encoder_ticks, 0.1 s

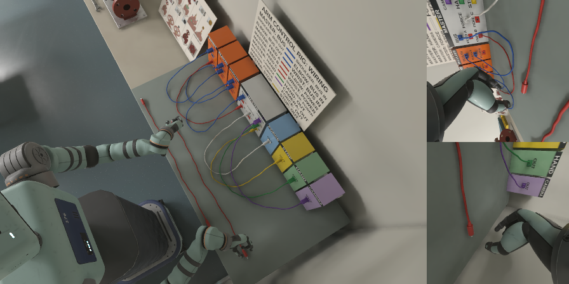R joints 15 15 -19 94 -8 -91 31, 492 -309 886, 5 -76 -65, 100 7 -2, 18, tips 13 18 104, 13 61 105, 5 36 62. L joints 14 15 -17 95 -8 -90 30, 486 326 887, 2 76 -65, -100 4 1, 18, tips 12 -18 104, 13 -60 106, 6 -36 63. Torso joints 347. Base. Camera 402 -195 2058, 16 28 -95, 88 -48 1
2224,2215,1828,3116,1960,1016,2402,18,13,18,104,13,61,105,5,36,62,2208,2214,1857,3125,1952,1023,2392,18,12,-18,104,13,-60,106,6,-36,63,347,0,0,2048

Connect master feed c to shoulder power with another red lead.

2229,2198,1827,3074,1922,1018,2443,18,13,18,104,13,60,105,5,36,62,2214,2198,1854,3081,1910,1028,2436,18,12,-19,104,13,-60,106,6,-36,62,347,0,0,2048
